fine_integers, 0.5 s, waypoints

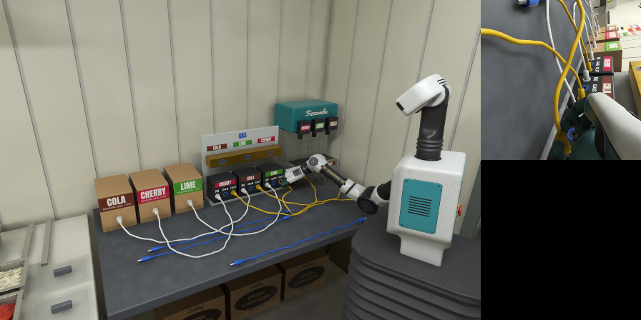R 649 -341 47, 59 -28 -76, 43 91 0, 4, tips 19 33 107, 18 58 108, 7 46 62, -10 43 56, -22 42 51. Base. Camera -49 999 753, 56 -75 -35, -80 -60 0
64917,-34076,4707,5306,23859,-2015,416,1889,3282,10664,1828,5834,10808,673,4563,6221,-974,4332,5566,-2166,4170,5084,0,0,0

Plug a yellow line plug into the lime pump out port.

65098,-34134,4710,5302,23853,-2013,0,1894,4024,10326,2005,4941,10314,675,4572,6223,-984,4343,5551,-2204,4142,5127,2,2,0
